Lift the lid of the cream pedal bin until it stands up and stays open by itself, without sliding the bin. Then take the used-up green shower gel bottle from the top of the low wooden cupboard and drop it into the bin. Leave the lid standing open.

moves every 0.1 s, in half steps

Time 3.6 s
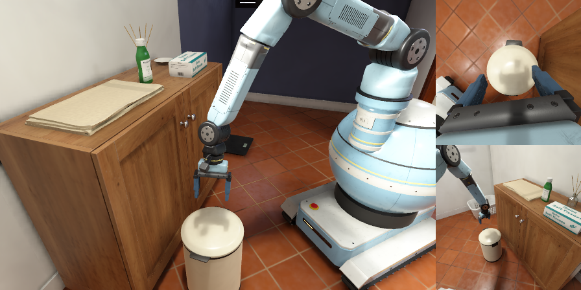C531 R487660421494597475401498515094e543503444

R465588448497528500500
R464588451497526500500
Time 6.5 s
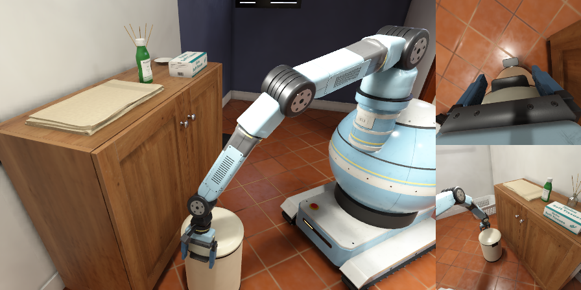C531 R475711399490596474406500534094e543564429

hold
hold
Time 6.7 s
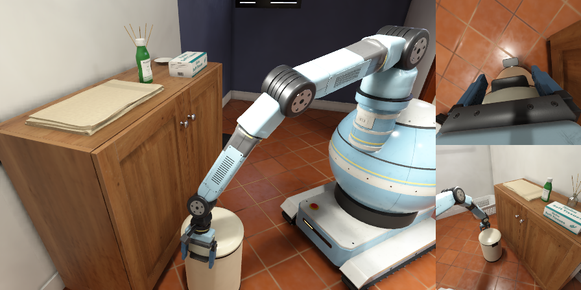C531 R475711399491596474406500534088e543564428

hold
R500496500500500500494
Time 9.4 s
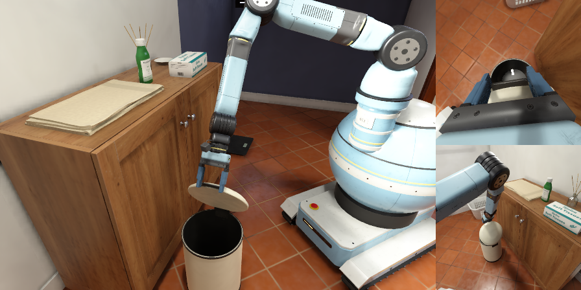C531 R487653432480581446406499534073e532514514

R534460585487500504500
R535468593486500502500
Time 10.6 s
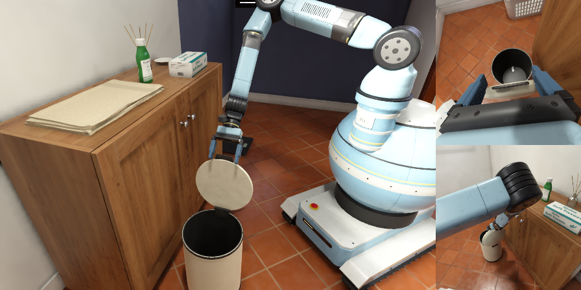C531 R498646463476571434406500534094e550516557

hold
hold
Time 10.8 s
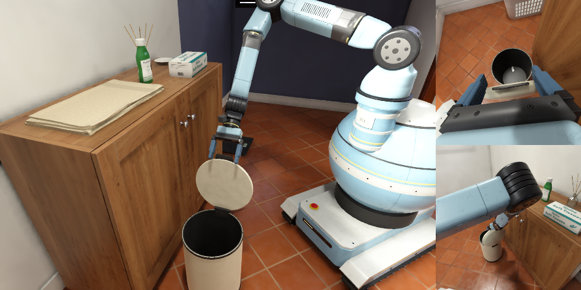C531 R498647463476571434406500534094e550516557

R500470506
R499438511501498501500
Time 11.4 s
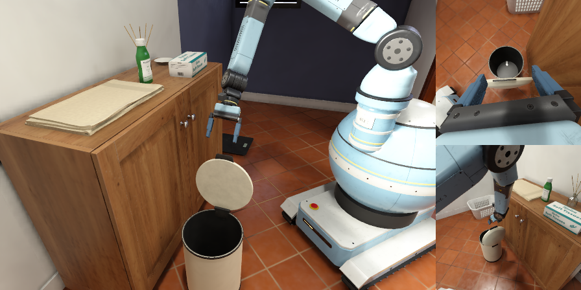C531 R496624470477579444403489523094e554486542

R478422536531480510500e527384377
R475426535532480512500e530404384
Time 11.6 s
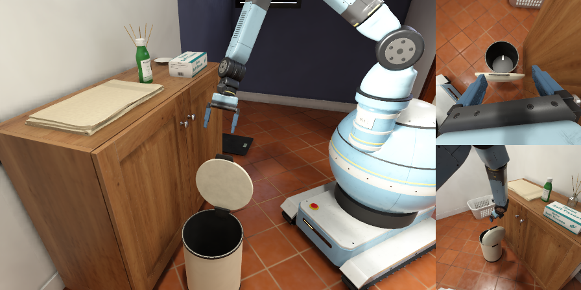C531 R493616473478584451403483514094e557474530

R474432537532480512500
R474436537532480512500
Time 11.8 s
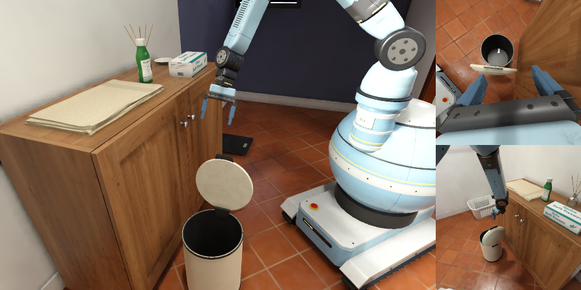C531 R491610477477588459403477505094e561465518

R471438537532482512500
R470440538532482512500
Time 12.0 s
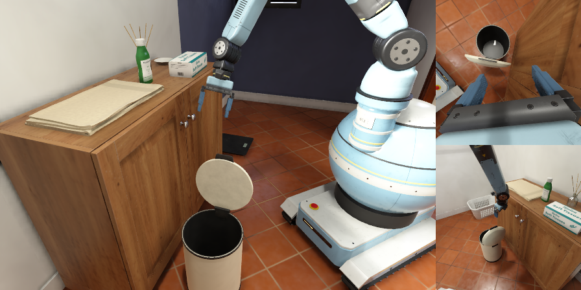C531 R488603481476591468404473496094e564459509

R470442538532480512500
R470444538531480510500
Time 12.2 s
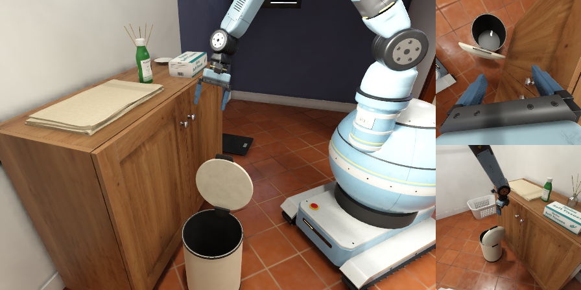C531 R484598485474594476406470485094e567455501

R468446536529480512500
R467448538530482513500
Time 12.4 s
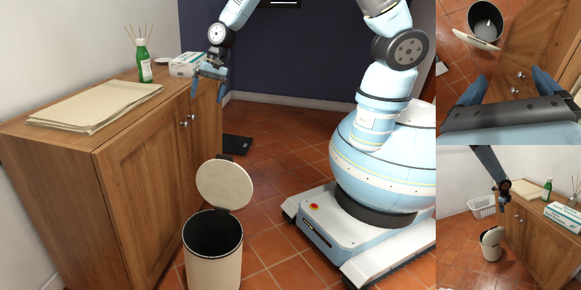C531 R481592489471595484409468475094e569452495

R465448539532482512500
R464450538532480512500
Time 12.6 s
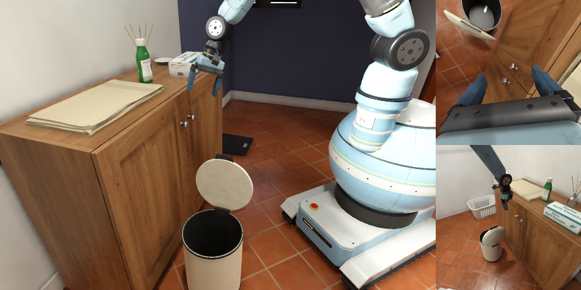C531 R477587493468595493412468465094e571451490

R465450539532480512500
R465448539530482513500
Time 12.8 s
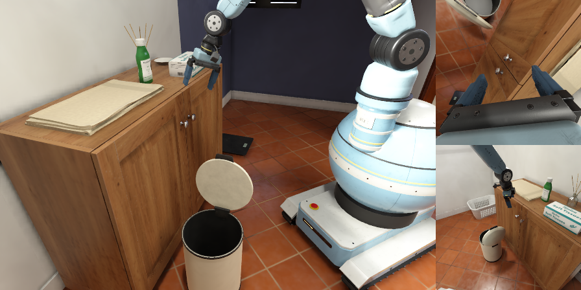C531 R473582497464593501416469455094e573450485

R460450539530482513500
R459452542532480512500
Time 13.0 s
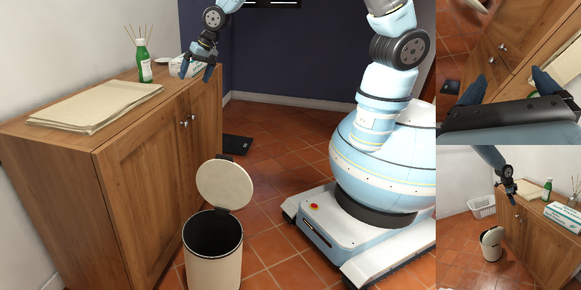C531 R469577502460591509421470446094e574449481

R458452540532480512500
R457450542530482513500
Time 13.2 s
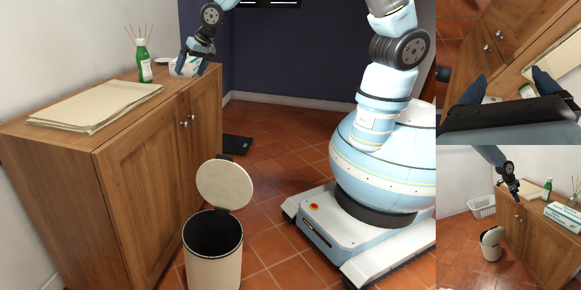C531 R464572506455588516427474437094e574449478

R454450541529482512500
R452450543529482512500
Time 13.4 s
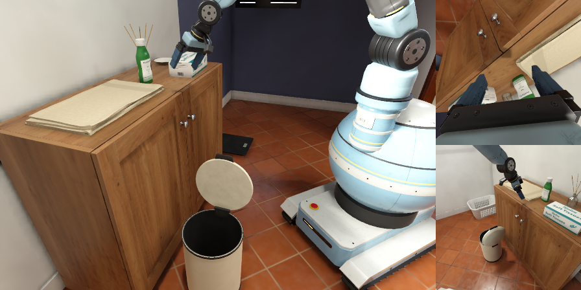C531 R459567510450584522432478430094e574450475

R449450545530482513500
R445448547530480513500
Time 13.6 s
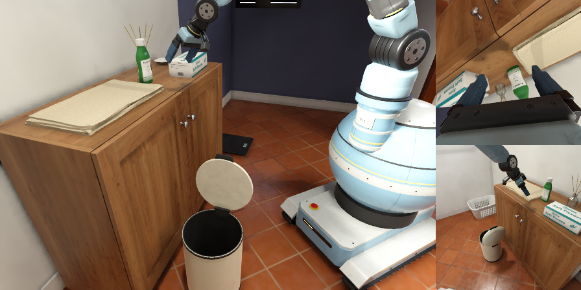C531 R453562515445579527438484423094e573451473

R438450548532480512500
R433450554530482513500
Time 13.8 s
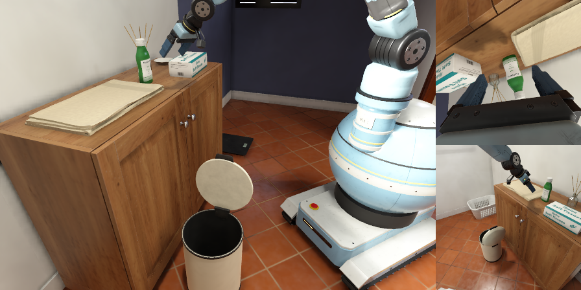C531 R446557520440573532445490417094e571453472

R423454552528482513500
R420458558526484511500
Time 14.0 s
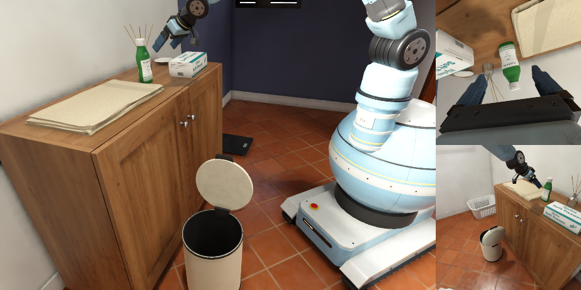C531 R438552527435567534451497413094e568455473

R430476544517490507500
R447492531
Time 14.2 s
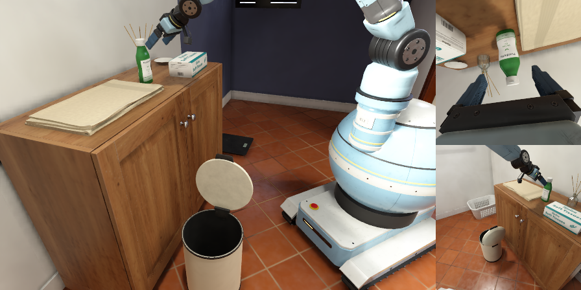C531 R431550531433565536453500412094e564459475

R471498518
hold
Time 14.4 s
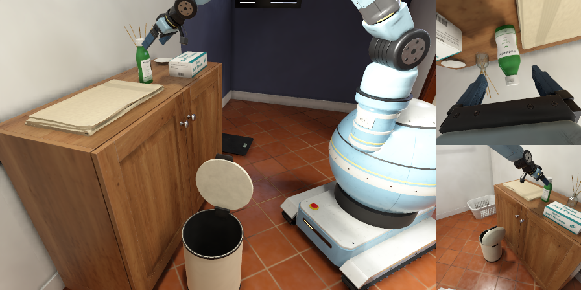C531 R428550532433565536453500412094e561461477

hold
hold
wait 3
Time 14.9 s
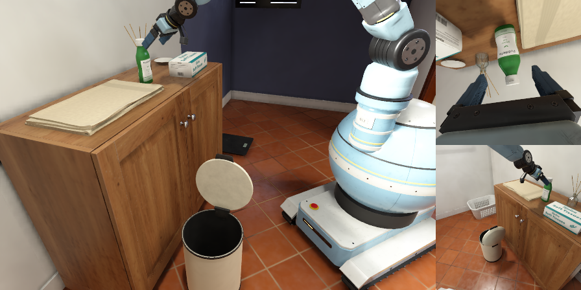C531 R429550532432564536453500412094e561461477

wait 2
R487512506
R469528514500498500500
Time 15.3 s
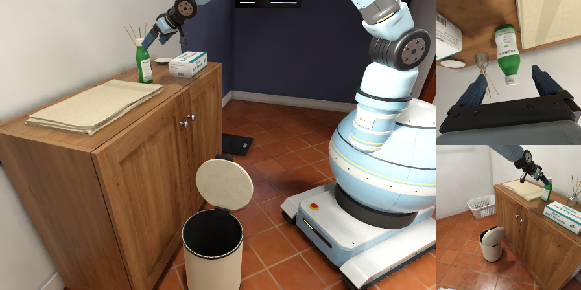C531 R428551533432564536453500412094e560462478

R456542520
R452540524
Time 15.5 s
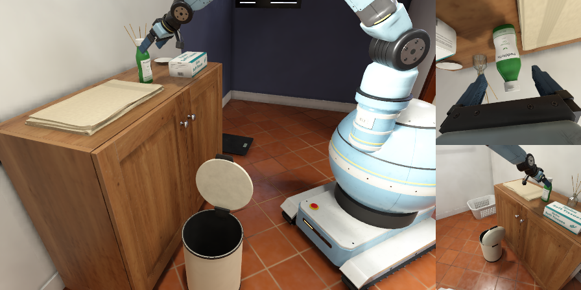C531 R423556535432564535454500411094e556467480

R452542524
R456538523
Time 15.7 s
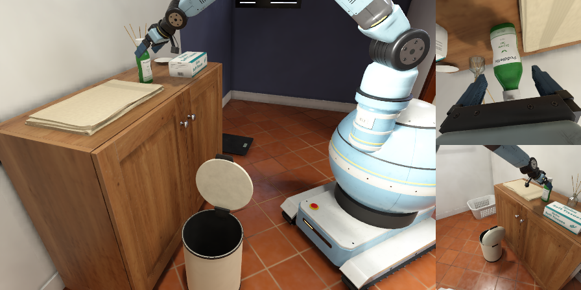C531 R417561537432565535454500411094e551472483

R465530518
R474524513
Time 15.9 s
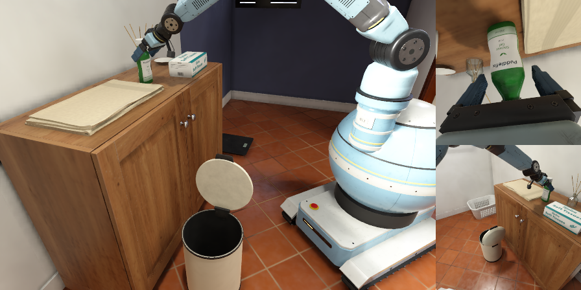C531 R413565539432565535454500411094e547477486

R487508509
hold
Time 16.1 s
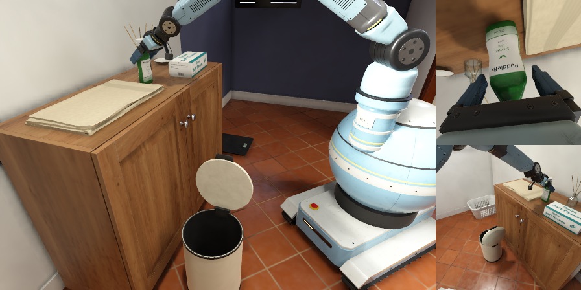C531 R411567540432565535454500411094e546480487

R501494501
R501498499500498500493
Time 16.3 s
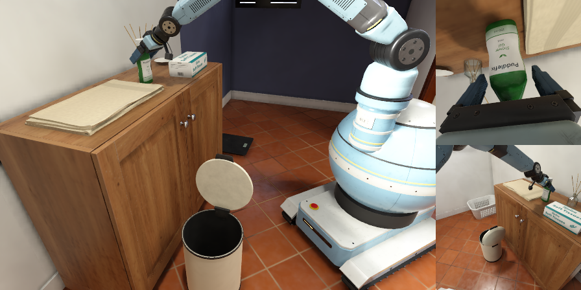C531 R411566540432564535454500411094e546480487

hold
hold
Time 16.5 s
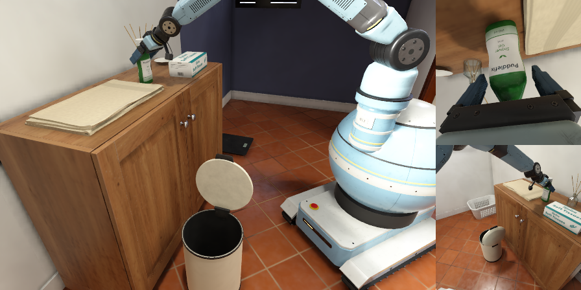C531 R411567540432564535455500411093e546479487

R501496501
R501496501500500500493
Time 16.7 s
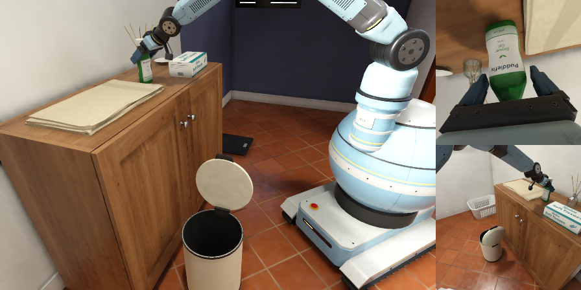C531 R411567540432564535455500411087e546479487

hold
R500496500500500500493
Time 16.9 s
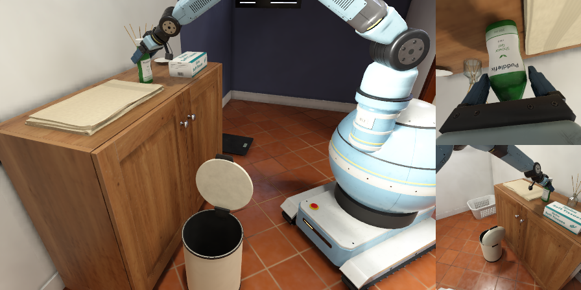C531 R411567540432565535455500411080e546479487

R501496501
R501496501500500500493
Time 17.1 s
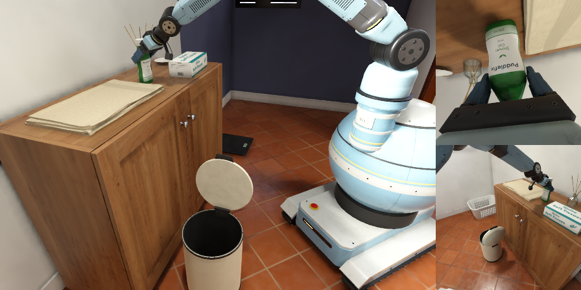C531 R411567540432565535455500411073e546479487

hold
R503496500500500500493
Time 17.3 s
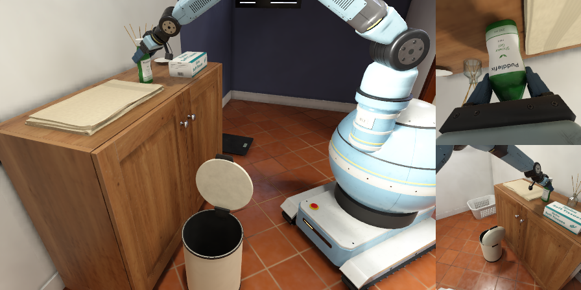C531 R411567540432565535455500411067e546479487

hold
R501496501500500500493
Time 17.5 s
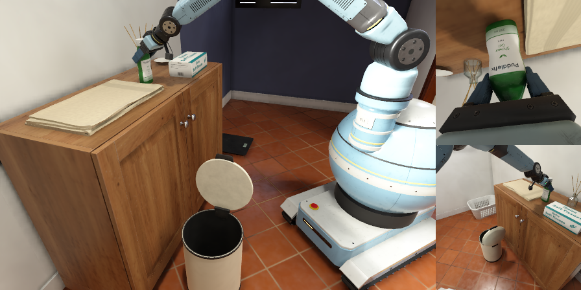C531 R412567540432565535455500411066e546479487

R500496500
hold
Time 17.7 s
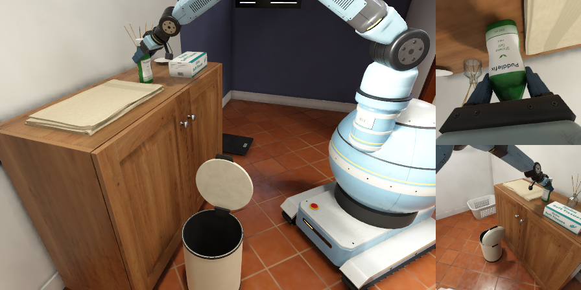C531 R411567540432565535455500411066e546479487

hold
R506472495
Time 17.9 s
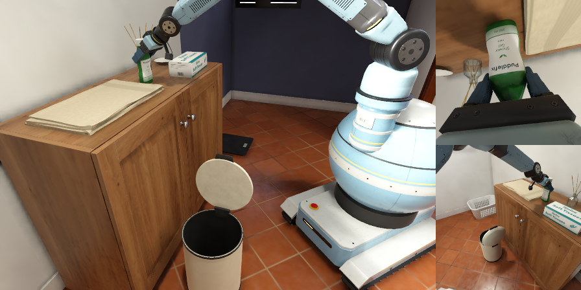C531 R411567540432565535455500411066e546479487

R511444488
R520418474
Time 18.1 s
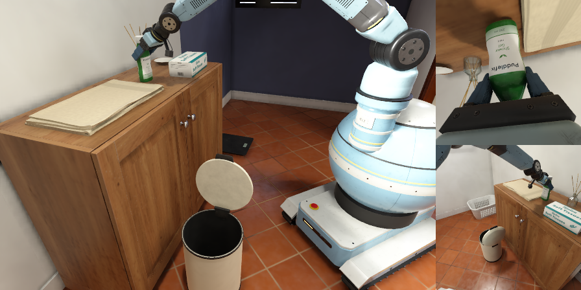C531 R412561539432565535455500411066e548476487

R528414462
R542422439
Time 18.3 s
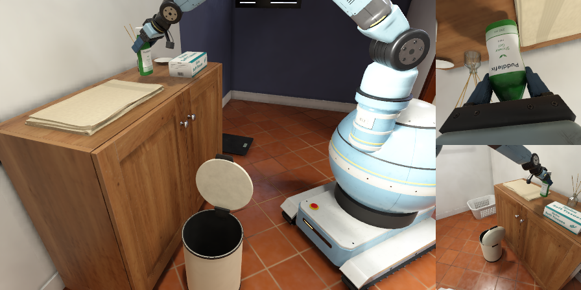C531 R415553535432565534455500411066e552470484

R551442425
R559466413
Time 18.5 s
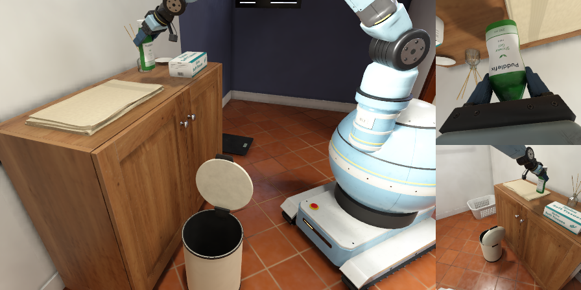C531 R420547527432565534455500411066e558464477

R562484410499502499500
R563496406497502497500
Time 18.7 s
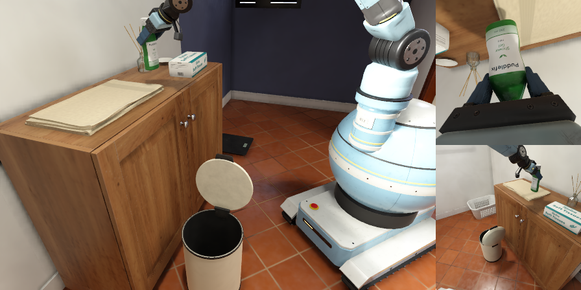C531 R427545517432565534455500411066e564460469

R563500406
R565502407499500496500
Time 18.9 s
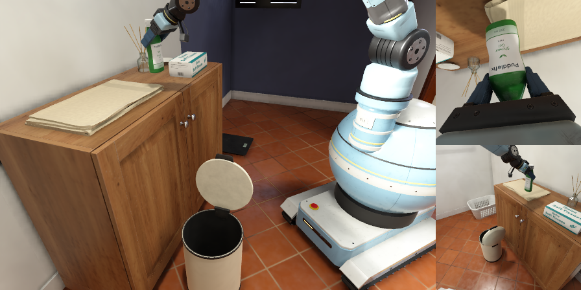C531 R433545507433566534454500411066e569458460

R563508406497500494500
R562516407497500494500
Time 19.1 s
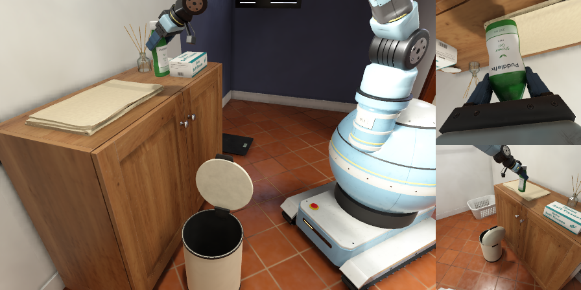C531 R440546497434567533455500411066e574456453

R560528408497500494500
R559540413497500494500
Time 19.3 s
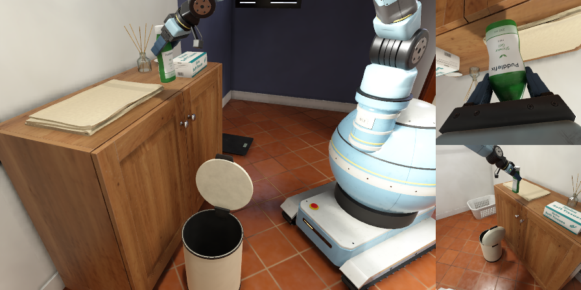C531 R446550487436569533455500411066e579455446

R557550417497500494500
R553558421497500494500
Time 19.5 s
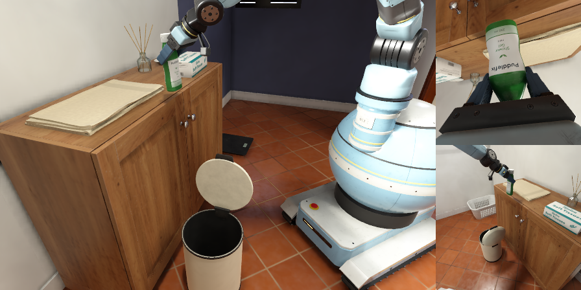C531 R452555478437571532455500411066e582456439

R549566426497500494500
R546572432497500494500
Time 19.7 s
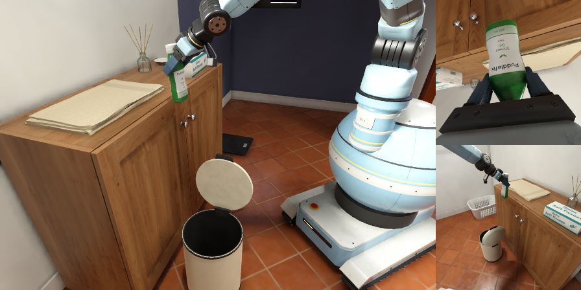C531 R457563470438572531455500411066e584459433

R543578434497500494500
R542582439497500494500
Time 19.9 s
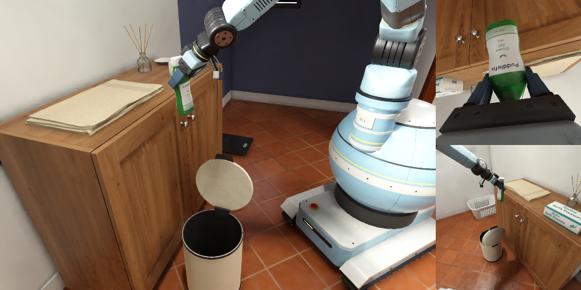C531 R462571463440574531455500411066e585462426

R539586441496500493500
R536590447496500493500
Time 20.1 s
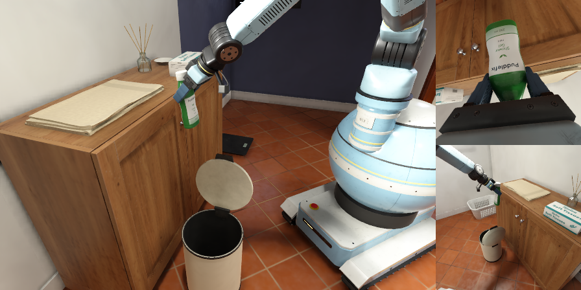C531 R466581457442576530455500411066e585467421

R534592451496500496500
R532594452496500496500
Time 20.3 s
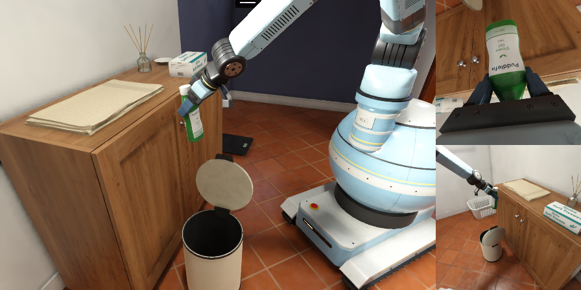C531 R469591452443577529455500411066e584472417

R529594455497500494500
R526596460497500494500
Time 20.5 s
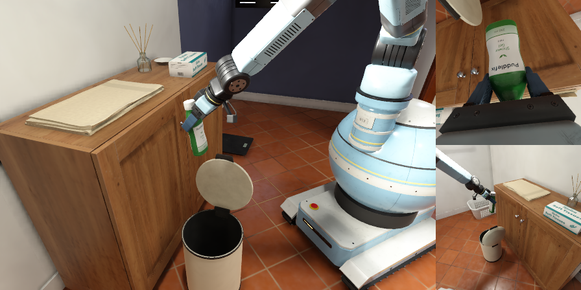C531 R472602447445579528454500411066e583478412

R528598462497500494500
R526600466497500494500
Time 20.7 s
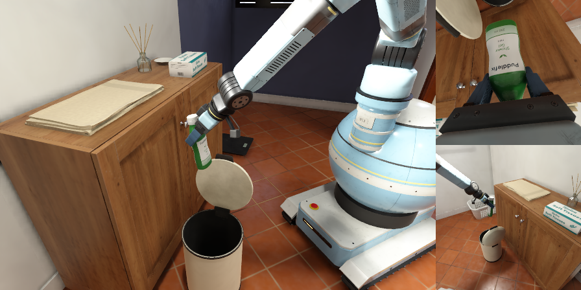C531 R475613443447580528454500411066e581485408

R523602469497500494500
R520602471496500496500
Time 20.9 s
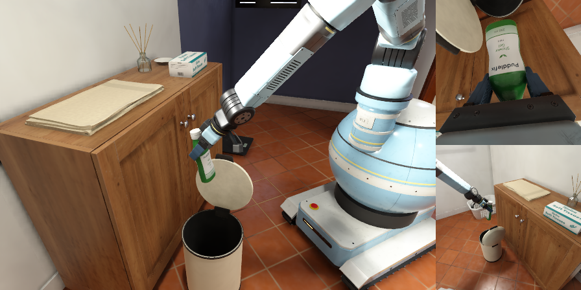C531 R477624439448581527454501411066e578492405

R518604476496500496500
R517604480497498494500
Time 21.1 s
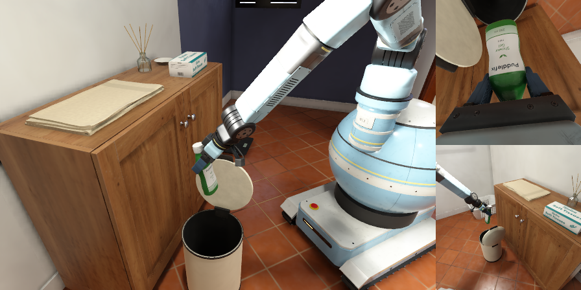C531 R479636436450582526454500411066e576500402

R514604482497498494500
R514606485
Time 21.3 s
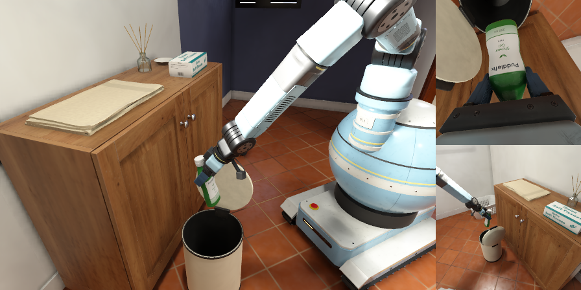C531 R480648434451584525455500411066e572509401

R512606489497500497500
R509606492
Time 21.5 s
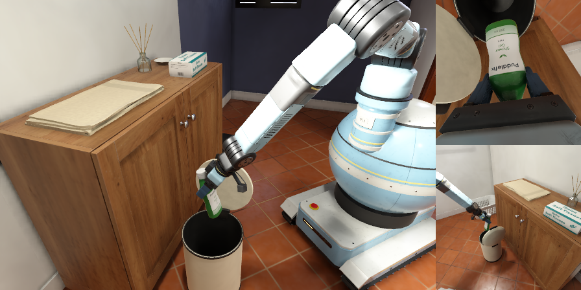C531 R482660433452584525455500411066e570519399

R506606497499500499500
R504608499
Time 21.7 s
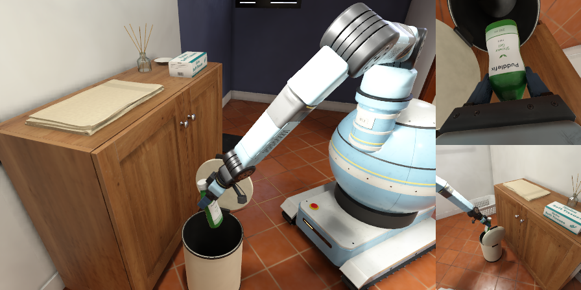C531 R482672432453585524454500411066e568529398

R503606503
R503606503
